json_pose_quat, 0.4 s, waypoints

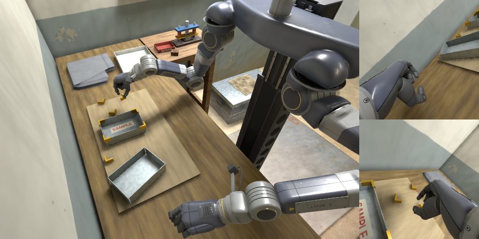R 478 -399 107, 23 -7 -97, 58 -79 20, 9, tips 15 30 124, 15 64 125, 6 43 74, -10 40 66, -22 39 59. L 504 268 130, 31 -15 -94, -85 40 -34, 14, tips 18 -26 106, 17 -68 108, 6 -44 74, -10 -40 66, -21 -39 59. Base. Camera 609 437 761, -33 -61 -72, -88 48 0
{"right": {"position": [0.478, -0.399, 0.107], "rotation": [0.072, 0.941, 0.316, 0.097], "gripper": 0.009, "thumb": [0.015, 0.030, 0.124], "index": [0.015, 0.064, 0.125], "middle": [0.006, 0.043, 0.074], "ring": [-0.010, 0.040, 0.066], "little": [-0.022, 0.039, 0.059]}, "left": {"position": [0.504, 0.268, 0.130], "rotation": [0.093, -0.529, 0.831, -0.148], "gripper": 0.014, "thumb": [0.018, -0.026, 0.106], "index": [0.017, -0.068, 0.108], "middle": [0.006, -0.044, 0.074], "ring": [-0.010, -0.040, 0.066], "little": [-0.021, -0.039, 0.059]}, "base": [0.000, 0.000, 0.000]}

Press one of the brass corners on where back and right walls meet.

{"right": {"position": [0.464, -0.469, 0.101], "rotation": [0.085, 0.977, 0.181, 0.070], "ring": [-0.009, 0.040, 0.066], "little": [-0.021, 0.039, 0.059]}, "left": {"position": [0.504, 0.267, 0.130], "gripper": 0.015, "thumb": [0.017, -0.027, 0.106], "index": [0.018, -0.067, 0.108], "little": [-0.021, -0.039, 0.060]}, "base": [0.000, 0.000, 0.001]}
